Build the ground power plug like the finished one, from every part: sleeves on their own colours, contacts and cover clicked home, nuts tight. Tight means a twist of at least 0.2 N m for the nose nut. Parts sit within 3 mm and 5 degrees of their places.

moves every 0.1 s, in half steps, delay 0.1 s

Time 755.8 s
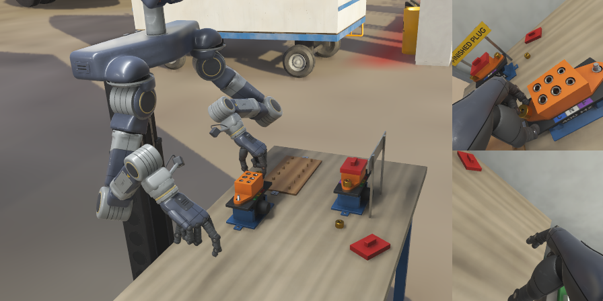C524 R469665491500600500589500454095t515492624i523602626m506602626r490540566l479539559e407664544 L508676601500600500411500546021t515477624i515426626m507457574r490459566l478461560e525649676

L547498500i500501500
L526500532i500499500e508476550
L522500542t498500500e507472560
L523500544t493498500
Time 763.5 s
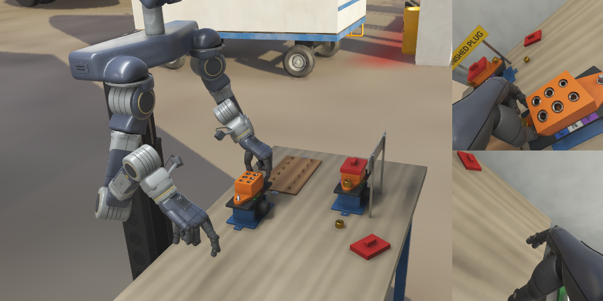C524 R468665491500600500589500454095t515492624i523602626m506602626r490540566l479539559e407664544 L514676597500600500412500547019t515477624i516430626m507457574r490459566l478461560e500664677

L525500543
L521500543t495497500
L485500544t493492499
L449500536t497494499
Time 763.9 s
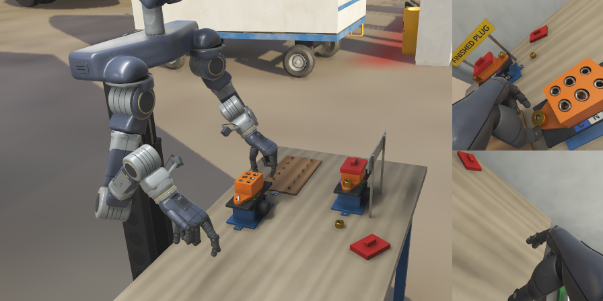C524 R468665491500600500589500454095t515492624i523602626m506602626r490540566l479539559e407664544 L518676604500600500412500547024t516482625i515429626m507457574r490459566l478461560e504659687

L454498504t500498500
L473498471t501500500
L473500458
L472500456t501501500i502505499
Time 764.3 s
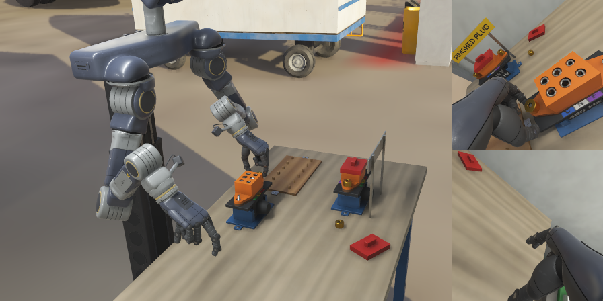C524 R469665491500600500589500454095t515492624i523602626m506602626r490540566l479539559e407664544 L510676605501600500411501546022t514477624i513422626m507457574r490459566l478461560e504660686

L510500459i503509499
L549498469i501505499e457522470
L547500503i500501500e490502507
L527500533i499499500
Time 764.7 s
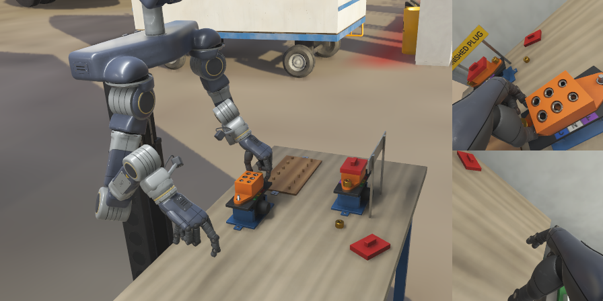C524 R468665491500600500589500454095t515492624i523602626m506602626r490540566l479539559e407664544 L513676597500600500412500547019t515478624i516430625m507457574r490459566l478461560e495666676

L523500544
L522500545t494498499e535466558
L486500546t492493499e532466553
L449500536t496494499
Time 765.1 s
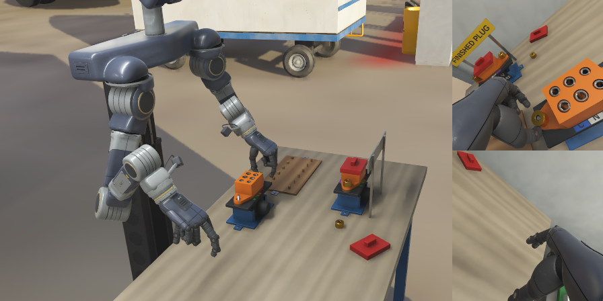C524 R469665491500600500589500454095t515492624i523602626m506602626r490540566l479539559e407664544 L517676605500600500412500547022t516480624i515429625m507457574r490459566l478461560e501661687

L454500504t500498500
L473500469t501500500
L473500458
L472498463i502505500
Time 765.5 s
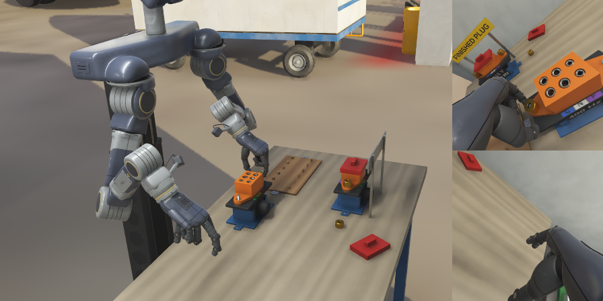C524 R469665491500600500589500454095t515492624i523602626m506602626r490540566l479539559e407664544 L510677605501600500411501546023t514477624i513422626m507457574r490459566l478461560e502660687

L503498492i502509500
L536496513500492500500i501507500e485500510
L534496514498462501500e445524473
L513498507498436501500e404542424
